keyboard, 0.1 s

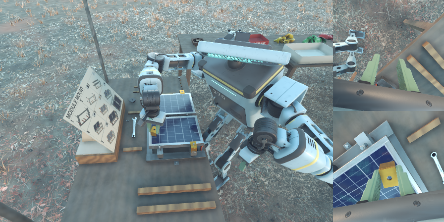R -66 676 578, 0 100 1, -96 0 29, 29. L 319 655 375, -1 100 0, -82 -1 -57, 34. Base. Camera 1643, 0 69 73, 100 0 0

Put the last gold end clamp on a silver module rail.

R> d5 f1 s13 q4 x29
